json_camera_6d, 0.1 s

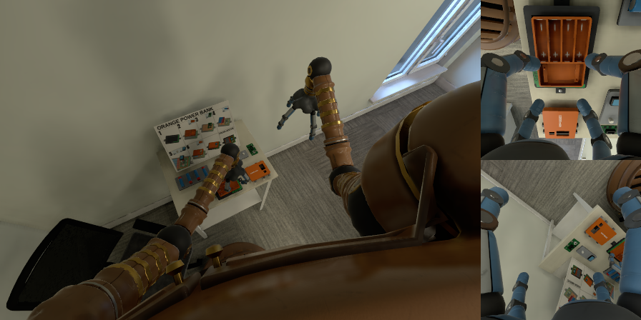R 289 -195 989, 0 49 87, -93 32 -18, 195, tips 0 -110 179, 109 0 179, 0 109 179, -109 0 179. L -43 104 1112, 0 49 87, -95 -26 15, 101, tips 0 63 179, 56 0 179, 0 -57 179, -56 0 179. Base. Camera 1086, 0 -48 -87
{"right": {"position": [0.289, -0.195, 0.989], "rotation": [0.370, 0.812, -0.452, -0.929, 0.323, -0.180], "gripper": 0.195, "thumb": [0.000, -0.110, 0.179], "index": [0.109, 0.000, 0.179], "middle": [0.000, 0.109, 0.179], "ring": [-0.109, 0.000, 0.179]}, "left": {"position": [-0.043, 0.104, 1.112], "rotation": [-0.303, 0.832, -0.464, -0.953, -0.265, 0.147], "gripper": 0.101, "thumb": [0.000, 0.063, 0.179], "index": [0.056, 0.000, 0.179], "middle": [0.000, -0.057, 0.179], "ring": [-0.056, 0.000, 0.179]}, "base": [0.000, 0.000, 0.000]}

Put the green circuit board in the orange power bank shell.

{"right": {"position": [0.289, -0.195, 0.989], "rotation": [0.370, 0.812, -0.452, -0.929, 0.323, -0.180], "gripper": 0.195, "thumb": [0.000, -0.110, 0.179], "index": [0.109, 0.000, 0.179], "middle": [0.000, 0.109, 0.179], "ring": [-0.109, 0.000, 0.179]}, "left": {"position": [-0.028, 0.097, 1.115], "rotation": [-0.304, 0.833, -0.463, -0.953, -0.265, 0.149], "gripper": 0.080, "thumb": [0.000, 0.051, 0.179], "index": [0.044, 0.000, 0.179], "middle": [0.000, -0.045, 0.179], "ring": [-0.045, 0.000, 0.179]}, "base": [0.000, 0.000, 0.000]}
